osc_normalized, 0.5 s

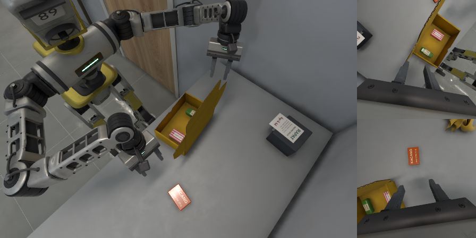R 509 -120 168, 32 -3 -95, -11 -99 0, 64. L 497 277 237, 14 -33 -93, -92 -40 0, 38. Base. Camera 683 -156 785, -31 32 -90, 77 63 -4

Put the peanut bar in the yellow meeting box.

[0.524, -0.069, -0.478, 0.000, -0.010, -0.174, -0.27, 0.105, 0.211, -0.078, -0.008, -0.005, -0.490, 0.36, 0.000, 0.000, 0.000]
